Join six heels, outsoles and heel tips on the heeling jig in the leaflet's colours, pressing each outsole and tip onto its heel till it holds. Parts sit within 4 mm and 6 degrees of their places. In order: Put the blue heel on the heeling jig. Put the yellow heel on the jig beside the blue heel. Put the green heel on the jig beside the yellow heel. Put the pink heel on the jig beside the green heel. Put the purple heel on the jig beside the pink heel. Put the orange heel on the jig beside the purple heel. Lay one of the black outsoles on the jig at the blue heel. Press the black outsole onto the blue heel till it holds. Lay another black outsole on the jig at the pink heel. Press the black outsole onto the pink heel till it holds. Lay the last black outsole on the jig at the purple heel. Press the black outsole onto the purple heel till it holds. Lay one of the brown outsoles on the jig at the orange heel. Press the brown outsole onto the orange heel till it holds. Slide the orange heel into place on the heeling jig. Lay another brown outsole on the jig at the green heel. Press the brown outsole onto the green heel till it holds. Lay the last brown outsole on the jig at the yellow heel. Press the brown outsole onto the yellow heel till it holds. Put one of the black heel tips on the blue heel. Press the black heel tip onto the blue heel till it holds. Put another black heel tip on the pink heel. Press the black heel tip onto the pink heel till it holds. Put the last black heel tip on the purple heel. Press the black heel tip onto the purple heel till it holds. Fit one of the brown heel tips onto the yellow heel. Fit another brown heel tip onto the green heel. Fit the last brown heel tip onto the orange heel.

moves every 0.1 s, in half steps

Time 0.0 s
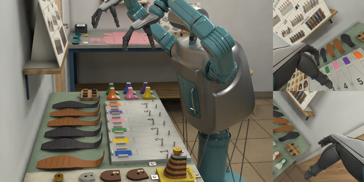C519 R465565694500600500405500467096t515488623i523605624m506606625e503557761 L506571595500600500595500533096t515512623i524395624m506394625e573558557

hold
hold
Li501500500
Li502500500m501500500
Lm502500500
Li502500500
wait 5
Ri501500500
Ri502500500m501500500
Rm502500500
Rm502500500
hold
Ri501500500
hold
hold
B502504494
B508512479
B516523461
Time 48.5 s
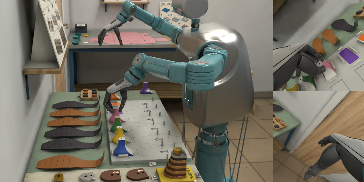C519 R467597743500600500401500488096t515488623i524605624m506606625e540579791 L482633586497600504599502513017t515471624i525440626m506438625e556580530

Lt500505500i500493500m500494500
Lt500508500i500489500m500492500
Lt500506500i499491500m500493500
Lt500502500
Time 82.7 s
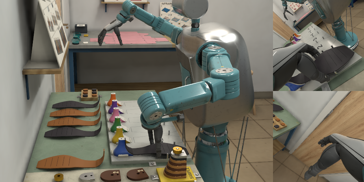C519 R467597743500600500401500488096t515488623i524605624m506606625e540579791 L521642520513599502513500401072t515497625i524410625m507411626e575585526

Lt500497499m500505499
Lm500505499
Lt500501500i500502500m500501500
Lt500497501i499504500m500502500
Lt500494501i499505500
L500494500m500504499
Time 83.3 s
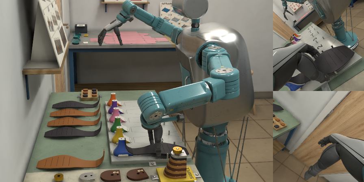C519 R467597743500600500401500488096t515488623i524605624m506606625e540579791 L521642520513599502513500401069t515496625i524410625m507413625e575585526

L500490500
L500488500t501495500m500504500
L500488500
L500492500m500503500
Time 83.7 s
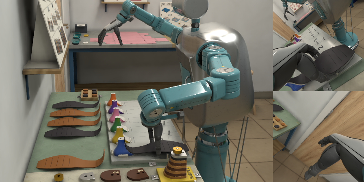C519 R467597743500600500401500488096t515488623i524605624m506606625e540579791 L521639520513599502512500401068t514496625i524411625m507414625e575585526

hold
hold
L500504500
L498510501
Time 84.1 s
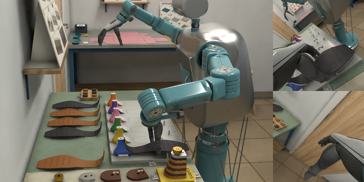C519 R467597743500600500401500488096t515488623i524605624m506606625e540579791 L521639520513599502512500401068t514496625i524411625m507414625e575585526

L498514501
L498512501
L498508501
hold
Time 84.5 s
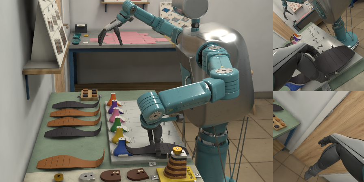C519 R467597743500600500401500488096t515488623i524605624m506606625e540579791 L521642521513599502513500401068t515496625i524411625m507415625e575585526

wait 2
Lt500497500i500502500m500501500
Lt499500500i499500500m500500501
Lt500501500i500499500m500499500
Lt500502500i500498500m500498500
Lt500502500i500497500m500497499
Lt500503500i500497500m500497500
Lt500503500i500496500m500493500
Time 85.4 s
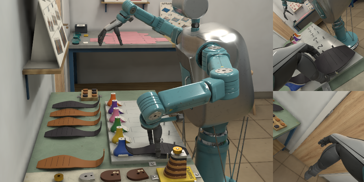C519 R467597743500600500401500488096t515488623i524605624m506606625e540579791 L520642521513599502513500401074t515499624i524408625m507411625e575585526

Li500498500
hold
hold
L500488500
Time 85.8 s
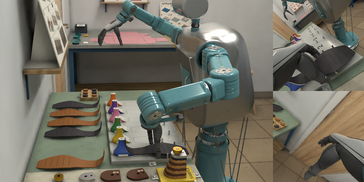C519 R467597743500600500401500488096t515488623i524605624m506606625e540579791 L520642521513599502513500401080t515501624i524406625m507406625e575585526

L497468499500498500500
L481456504500478500500
L455454510500448500500
L434462513500426500500
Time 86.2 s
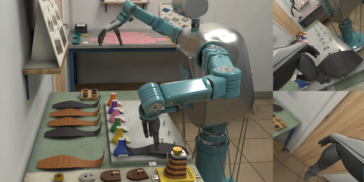C519 R467597743500600500401500488096t515488623i524605624m506606625e540579791 L516634522513599504530500405080t515501624i524406625m507406625e576584526

L425474514502414499500
L421482518502408499500
L419486524500408500500
L421490535500410500500
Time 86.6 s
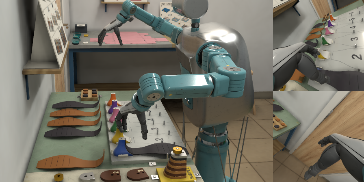C519 R467597743500600500401500488096t515488623i524605624m506606625e540579791 L499629526509599511582499442080t515501624i524406625m507406625e580584526

L424492544501412502500
L426494552499416503500
L430494559499422503500
L431496564499424503500e459492501
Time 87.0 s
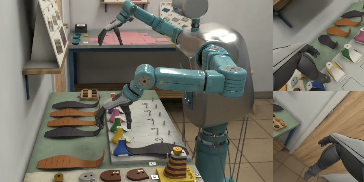C519 R467597743500600500401500488096t515488623i524605624m506606625e540579791 L483628536501599514600499500080t515501624i524406625m507406625e579584526

L432498563499424503500e440488505
L431498561499422503500e415484513
L429504553499418503500
L428506547499412503500
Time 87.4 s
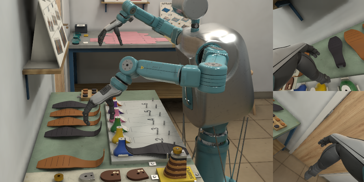C519 R467597743500600500401500488096t515488623i524605624m506606625e540579791 L468628548492599512584500554080t515501624i524406625m507406625e561581529

L430510539499408503500
L430516531498406501500
L430520527498408501500e368500591
L430522527500408500500e374504610
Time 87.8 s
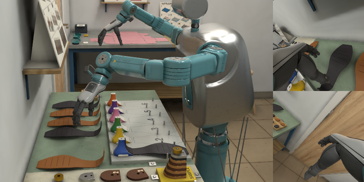C519 R467597743500600500401500488096t515488623i524605624m506606625e540579791 L453630555485599505532500595080t515501624i524406625m507406625e533580543

L441524523500420500500e398512610
L462534518500444500500
L480530509498468501500
L493518504497486499500
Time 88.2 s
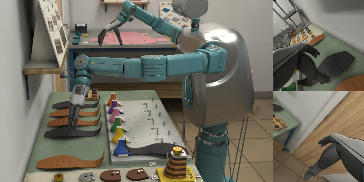C519 R467597743500600500401500488096t515488623i524605624m506606625e540579791 L444636558484599498489500599080t515501624i524406625m507406625e517583561

hold
L502502499500500500500
hold
L500508500
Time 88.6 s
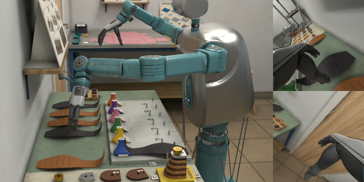C519 R467597743500600500401500488096t515488623i524605624m506606625e540579791 L444636558484599497487501599080t515501624i524406625m507406625e517584562

L500518500
L500528500500502500500
L500534500
L501534502
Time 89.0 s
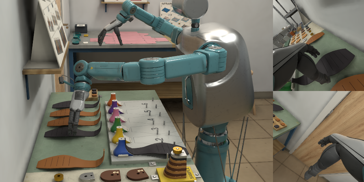C519 R467597743500600500401500488096t515488623i524605624m506606625e540579791 L444642558485599497488501599080t515501624i524406625m507406625e517586562

L500528500
L500518500
hold
hold
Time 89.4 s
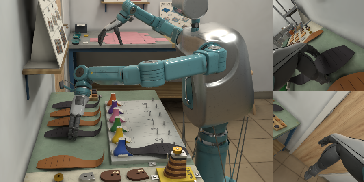C519 R467597743500600500401500488096t515488623i524605624m506606625e540579791 L444646558484599497488501599080t515501624i524406625m507405625e517588563

Lm499500500
L500502500
hold
L500500500
L500498500
hold
Lm500501500
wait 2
Lt500495500i500506500m500505500
hold
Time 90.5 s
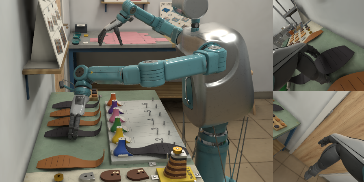C519 R467597743500600500401500488096t515488623i524605624m506606625e540579791 L444645558484599497488501599078t515500624i524407625m506407625e517588563

Li500506500m500505500
Lt500495500i500506500m500505500
Lt500501500i500501500m500505500
Lt500501500m500505500
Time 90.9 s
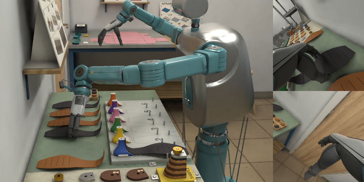C519 R467597743500600500401500488096t515488623i524605624m506606625e540579791 L444645558484599497488501599069t515497624i524412625m506414625e517588563

Lm500505500
Lm500505500
Lt500498500i500502500m501500500
Lt501493501i500504501m500501500
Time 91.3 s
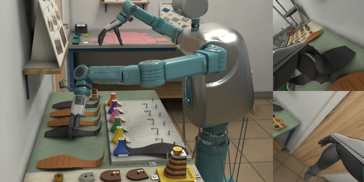C519 R467597743500600500401500488096t515488623i524605624m506606625e540579791 L444645558484599497488501599069t515499624i524412625m506417625e517588562

Lt501491501i500504501
Li500504500m500503499
L500490500t500494500
L500472500
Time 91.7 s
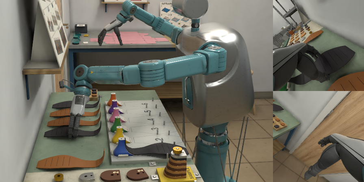C519 R467597743500600500401500488096t515488623i524605624m506606625e540579791 L444645559484599497488501599066t515496625i524413625m506417625e517588562

L503454501500510500500
L508446502500528500500m500502500e525464463
L513452502500546500500
L516470504502562499500
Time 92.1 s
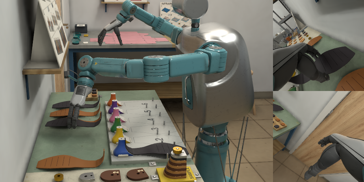C519 R467597743500600500401500488096t515488623i524605624m506606625e540579791 L445635559484599500507501600065t515495625i524414625m506417625e522582555

L519488505502570499500t500494500i500504500m500503500
L520496507500570500500
L522496510500570500500e561494446
L526494513502570499500
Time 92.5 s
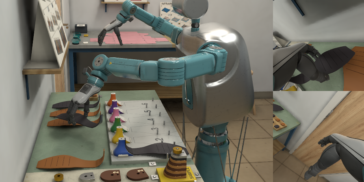C519 R467597743500600500401500488096t515488623i524605624m506606625e540579791 L449633561487599507555501583064t515495625i524414625m506418625e534581543

L532490519502570499500
L538488526500572500500
L549482536500572500500
L562476547502570499500t501494500i499504500m500504500
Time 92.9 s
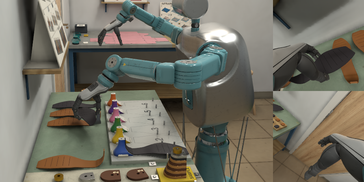C519 R467597743500600500401500488096t515488623i524605624m506606625e540579791 L458630567492599513590501544063t515495625i524415625m506418625e547581534

L570470557502570499500
L572468560502570499500e551490480
L574468559501572497500e544492484
L574472556501572497500e537496488
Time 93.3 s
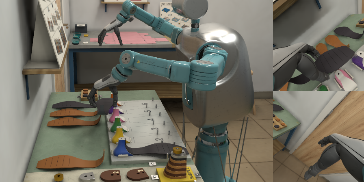C519 R467597743500600500401500488096t515488623i524605624m506606625e540579791 L473624579500599514600501493062t515494624i523415625m506419625e558580529

L575482549502572499500e532502491
L575492537502570499500e528504493
L572504525501570497500e528504493
L572514516501572497500
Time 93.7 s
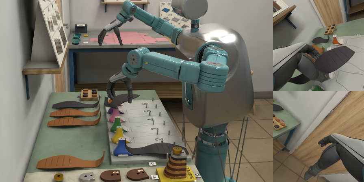C519 R466597743500600500401500488096t515488623i524605624m506606625e540579791 L489622587507599512583501445062t515494624i523416625m506419625e565581528

L572522512501572497500t499494500i501503500
L571526507501572497500
L570526505501572497500
L572528504499572498500
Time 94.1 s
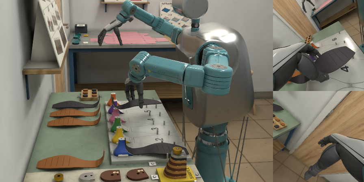C519 R467597743500600500401500488096t515488623i524605624m506606625e540579791 L505627589512599507544501410061t515494624i524416625m506419625e568583527

L562532503499560498500
L542536501501540497500t501493500i499504500m500503499
L523530500500522496500
L508516502
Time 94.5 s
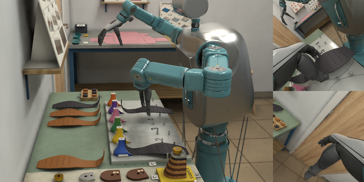C519 R467597743500600500401500488096t515488623i524605624m506606625e540579791 L514633589514599503513501401061t515494624i524416625m507420625e568584527

L501504502499502498500
L500500500
hold
L497504499
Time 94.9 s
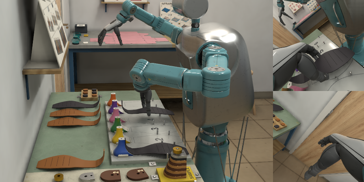C519 R467597743500600500401500488096t515488623i524605624m506606625e540579791 L515634590514599502512500401060t515493624i524417625m506420625e568585527

L492512498502498499500
L489520497502498496500
L489526497
L491524501
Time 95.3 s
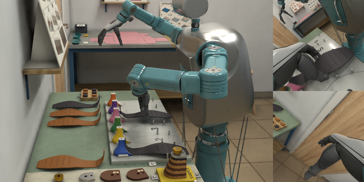C519 R467597743500600500401500488096t515488623i524605624m506606625e540579791 L513639589516599503513501401060t515493624i524417625m506420625e566586527

L496520500500498500500
L497514499
L499510498
L500508500
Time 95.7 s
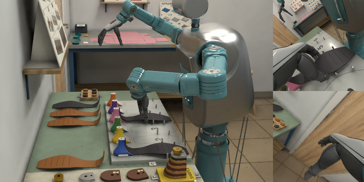C519 R467597743500600500401500488096t515488623i524605624m506606625e540579791 L512641589516599504514501401061t515494624i524416625m507419625e565587528

hold
hold
hold
L500492500
L500488500
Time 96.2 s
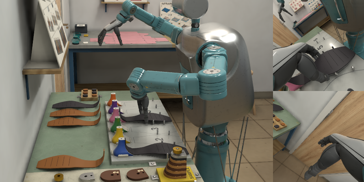C519 R467597743500600500401500488096t515488623i524605624m506606625e540579791 L512641589516599504514501401064t515496624i524415625m507418625e565587528

L498488501502504499500
L497492502501506497500
L497502502
L498510501
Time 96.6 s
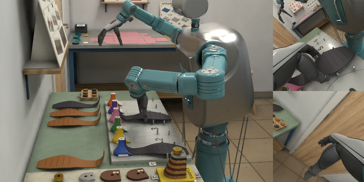C519 R467597743500600500401500488096t515488623i524605624m506606625e540579791 L512640589517598503511502401065t515497624i524414625m507418625e564587528

L502512499e502498499
L502510499e502496499
L500506500e502498499
Le502500499
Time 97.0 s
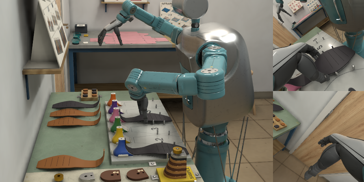C519 R467597743500600500401500488096t515488623i524605624m506606625e540579791 L512642589517598504511502401065t515497624i524414625m507419625e564586528

hold
hold
L500494500499500503500
L501490502499502505500
L501492502497506518500
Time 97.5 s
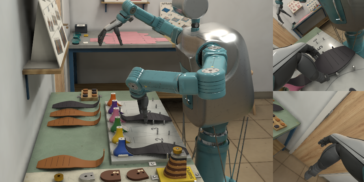C519 R467597743500600500401500488096t515488623i524605624m506606625e540579791 L512641590514599503510501401065t515496624i524414625m507419625e564586528

L501498502496508528500
L501502502495506524500
L501506502498502513500
L498506501
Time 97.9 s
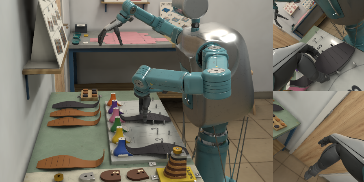C519 R467597743500600500401500488096t515488623i524605624m506606625e540579791 L511641590500600500507500400065t515496624i524414625m507419625e569586527

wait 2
Lt500493500i500504500m499502500
Lt500498500i500501500m500501500
Lt500501500i500499500m500499500
Lt500501500i500499500
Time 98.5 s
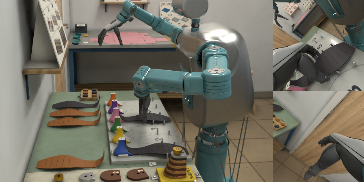C519 R467597743500600500401500488096t515488623i524605624m506606625e540579791 L511642590500600500507500400067t515497624i524413625m506418625e569586527

Lt500502500i500498500m500498500
Lt500502500i500497500m500497500
Lt500505500i500494500m500492500
Li500494500m500489500
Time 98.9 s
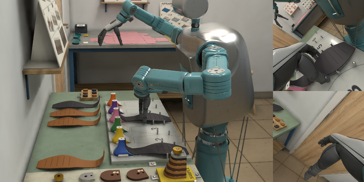C519 R467597743500600500401500488096t515488623i524605624m506606625e540579791 L511642590500600500507500400073t515500624i524410625m506414625e569586527

Lt500501500
hold
hold
hold
